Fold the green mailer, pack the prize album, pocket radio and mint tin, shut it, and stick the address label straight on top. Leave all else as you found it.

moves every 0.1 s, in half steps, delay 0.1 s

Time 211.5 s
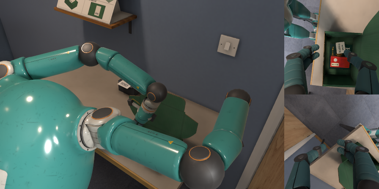C537 R572670391500600500403500477028t500477646i512522647m488522646e532607328 L497679428471594518552500585064t500541646i512460647m488460647e452609456

R499500514 L499500514 B493496500
R500500516 L500500516 B493495500
R500500520 L500500518 B492495500
R500500520 L500500522 B492495500
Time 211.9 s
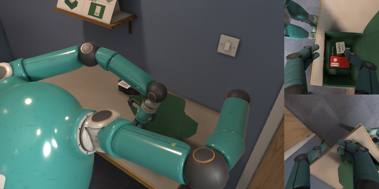C537 R572670391500600500403500477028t500477646i512522647m488522646e534607326 L497679428471594518552500585064t500541646i512460647m488460647e452609455

R500500520 L500500522 B491494500
R499500524 L500500522 B490494500
R500500524 L500500522 B489493500
R500500524 L501500526 B489493500
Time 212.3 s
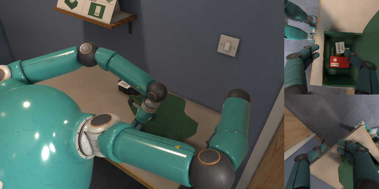C537 R572670391500600500403500477028t500477646i512522647m488522646e537607325 L497679428471594518552500585064t500541646i512460647m488460647e451608453

R499500526 L501500528 B489493500
R499500530 L501500528 B488493500
R501500530 L499500528 B488492500
R501500528 L499500530 B487492500
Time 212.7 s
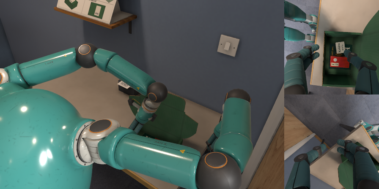C537 R572670391500600500403500477028t500477646i512522647m488522646e540607323 L497679428471594518552500585064t500541646i512460647m488460647e450608451

R501500530 L501500530 B487492500
R499500532 L501500532 B487491500
R499500532 L499500532 B487491500
R499500532 L501500532 B486491500
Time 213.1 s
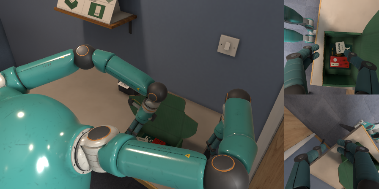C537 R572670391500600500403500477028t500477646i512522647m488522646e543607322 L497679428471594518552500585064t500541646i512460647m488460647e449608449

R499500532 L501500532 B485491500
R500498534 L500500534 B485491500
R500500534 L500500534 B486491500
R500500534 L500500536 B486491500
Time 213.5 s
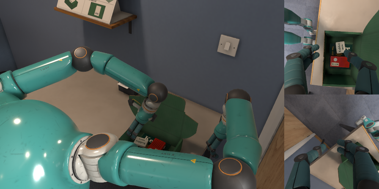C537 R572670390500600500403500477028t500477646i512522647m488522646e546608321 L497679428471594518552500585064t500541646i512460647m488460647e447608445

R502500534 L502500534500502500500 B485491501
R500500534 L500500534 B485490501
R500500534 L500498534 B485490500
R502500536 L502500534 B485491499
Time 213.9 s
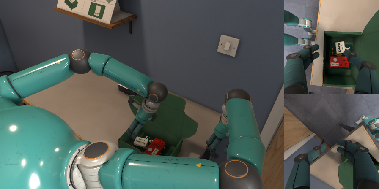C537 R572670391500600500403500477028t500477646i512522647m488522646e549608320 L497679428471594518553500585064t500541646i512460647m488460647e445608441

R500500536 L502502534 B486491500
R498498534 L498500536 B486491500
R499500532 L500500534 B486491500
R501500532e505496528 L501500532 B485491500
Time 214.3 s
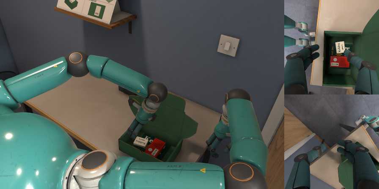C537 R572670391500600500403500477028t500477646i512522647m488522646e551609319 L497679428471594518553500585064t500541646i512460647m488460647e444609437

R499500532 L501500532 B486491500
R499500532 L499500532 B486491500
R499502532 L499500532 B487492500
R501500530 L501500530 B487492500
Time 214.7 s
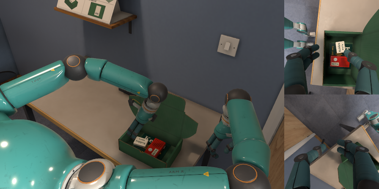C537 R572670390500600500403500477028t500477646i512522647m488522646e552609318 L497679428471594518553500585064t500541646i512460647m488460647e443610432

R499498530 L499500530 B488492500
R499500528 L499500528 B488492500
R501500528 L501500528 B488492500
R501500526 L501500526 B489493500
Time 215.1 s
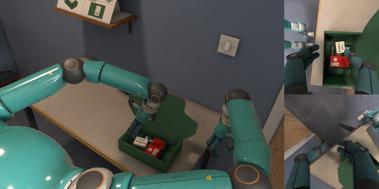C537 R572670390500600500403500477028t500477646i512522647m488522646e553610318 L497679428471594518553500585064t500541646i512460647m488460647e442610428

R499500524 L500500524 B489494500
R499500524 L500500524 B490494500
R498500522 L500500522 B490494500
R502500520 L500500520 B491494500
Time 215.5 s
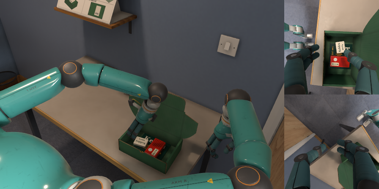C537 R572670390500600500403500477028t500477646i512522647m488522646e554610318 L497679428471594518553500585064t500541646i512460647m488460647e441611423

R502500520 L500502520 B492494500
R500500518 L500500518 B493495500
R500500518 L500500518 B493496500
R499500514 L499500514 B493496501
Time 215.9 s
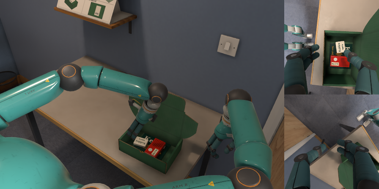C537 R572670390500600500403500477028t500477646i512522647m488522646e554611318 L497679428471594518553500585064t500541646i512460647m488460647e441612420

R499500512 L499500512 B494496501
R499500510 L501500510 B495497500
R501500510 L501500512 B496498499
R501500510 L501500510 B497498500
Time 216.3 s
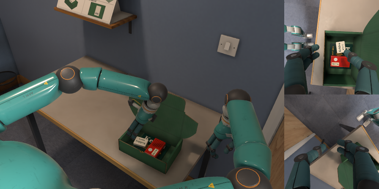C537 R572670390500600500403500477028t500477646i512522647m488522646e554611318 L497679427471594518553500585064t500541646i512460647m488460647e441612417

R501500508 L501500506 B498498500
L500500502 B498499500
R500500502 L500500502
hold
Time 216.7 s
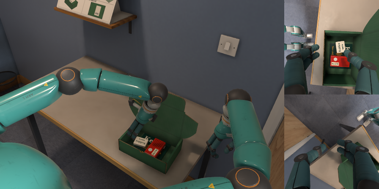C537 R572670390500600500403500477028t500477646i512522647m488522646e554611318 L497679428471594518553500585064t500541646i512460647m488460647e441613416

hold
hold
hold
L500500500
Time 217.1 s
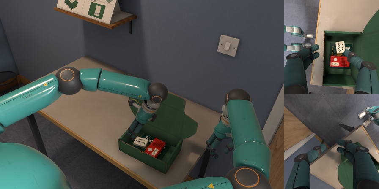C537 R572670390500600500403500477028t500477646i512522647m488522646e554611318 L497679428471594518553500585064t500541646i512460647m488460647e441613416

hold
hold
R492494505500494500500 L493496507496520498500t500495500i500505500m500505500
R485488510500486500500 L485494514490540497500t500488500i500512500m500512500
R479486512500482500500 L482492516488548497500t500488500i500512500m500512500
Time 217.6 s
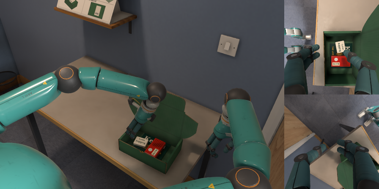C537 R571669391500600500403500474028t500477646i512522647m488522646e554611318 L496678429473595519561501579059t500539646i512462647m488462647e439612417

R479486512500484500500 L482494516488550497500t500488500i500512500m500512500
R481486512500484500500 L484492516488550497500t500496499i500503499m500503499
R481488510500484500500 L484492516488550497500t500488497i500510498m500509498
R481488510500484500500 L484492516488548497500t500498500i500502500m500502500
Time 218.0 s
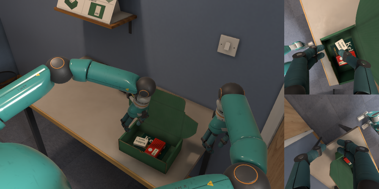C537 R567666393500600500407500462028t500477646i512522647m488522646e553610320 L493677432482597518586506551035t500526645i512474646m488474646e431608426

R481486512500484500500 L482494516488548497500t500490497i500508498m500508498
R481486512498482502500 L482494516488548497500t500502501i500500501m500501501
R481486512498482502500 L482492518488548497500t500495499i500504499m500504499
R481486512500484500500 L484492518488548497500t500504502i500498501m500498501
